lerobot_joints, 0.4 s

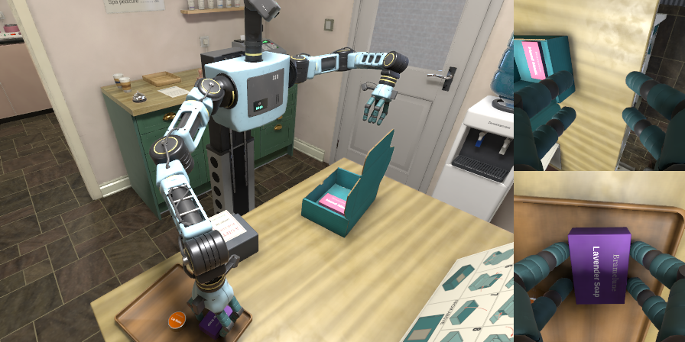R joints 56 61 -55 49 75 -83 -29, 491 -574 24, 0 0 -100, 98 21 0, 49, tips 19 -32 131, 19 33 131, -19 33 131, -19 -34 131. L joints 87 83 -77 111 115 -87 -61, 412 294 215, 0 -42 -91, 0 91 -42, 43, tips 18 30 131, 19 -30 131, -19 -30 130, -19 30 131. Torso joints 733. Base. Camera 812 -763 663, -58 60 -55, 72 70 -1
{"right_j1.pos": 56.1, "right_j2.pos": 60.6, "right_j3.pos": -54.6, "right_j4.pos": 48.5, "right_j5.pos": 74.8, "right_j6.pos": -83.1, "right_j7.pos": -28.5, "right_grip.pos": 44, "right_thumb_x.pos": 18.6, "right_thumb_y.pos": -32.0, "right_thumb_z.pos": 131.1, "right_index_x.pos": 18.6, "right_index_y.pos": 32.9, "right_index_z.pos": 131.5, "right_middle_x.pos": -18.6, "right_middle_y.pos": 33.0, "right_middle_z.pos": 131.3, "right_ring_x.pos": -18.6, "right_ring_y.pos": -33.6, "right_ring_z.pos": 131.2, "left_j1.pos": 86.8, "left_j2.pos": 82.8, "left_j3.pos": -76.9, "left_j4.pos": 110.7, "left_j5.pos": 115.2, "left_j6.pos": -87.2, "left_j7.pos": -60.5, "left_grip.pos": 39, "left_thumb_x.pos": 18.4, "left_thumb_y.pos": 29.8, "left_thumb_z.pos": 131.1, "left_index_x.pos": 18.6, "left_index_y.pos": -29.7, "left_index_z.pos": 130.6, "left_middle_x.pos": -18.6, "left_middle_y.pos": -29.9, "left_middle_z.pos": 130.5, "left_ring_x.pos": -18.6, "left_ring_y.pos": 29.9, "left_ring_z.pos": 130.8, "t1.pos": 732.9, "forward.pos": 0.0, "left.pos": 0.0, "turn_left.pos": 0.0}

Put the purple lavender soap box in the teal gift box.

{"right_j1.pos": 56.1, "right_j2.pos": 60.7, "right_j3.pos": -54.6, "right_j4.pos": 48.6, "right_j5.pos": 74.8, "right_j6.pos": -83.1, "right_j7.pos": -28.5, "right_grip.pos": 25, "right_thumb_x.pos": 18.6, "right_thumb_y.pos": -21.1, "right_thumb_z.pos": 128.8, "right_index_x.pos": 18.6, "right_index_y.pos": 15.5, "right_index_z.pos": 127.6, "right_middle_x.pos": -18.6, "right_middle_y.pos": 16.6, "right_middle_z.pos": 128.0, "right_ring_x.pos": -18.6, "right_ring_y.pos": -16.8, "right_ring_z.pos": 127.4, "left_j1.pos": 86.8, "left_j2.pos": 82.8, "left_j3.pos": -76.9, "left_j4.pos": 110.7, "left_j5.pos": 115.2, "left_j6.pos": -87.2, "left_j7.pos": -60.5, "left_grip.pos": 39, "left_thumb_x.pos": 18.4, "left_thumb_y.pos": 29.5, "left_thumb_z.pos": 130.4, "left_index_x.pos": 18.6, "left_index_y.pos": -29.8, "left_index_z.pos": 130.5, "left_middle_x.pos": -18.6, "left_middle_y.pos": -29.2, "left_middle_z.pos": 130.6, "left_ring_x.pos": -18.6, "left_ring_y.pos": 30.0, "left_ring_z.pos": 130.7, "t1.pos": 732.9, "forward.pos": 0.0, "left.pos": -0.1, "turn_left.pos": 0.0}
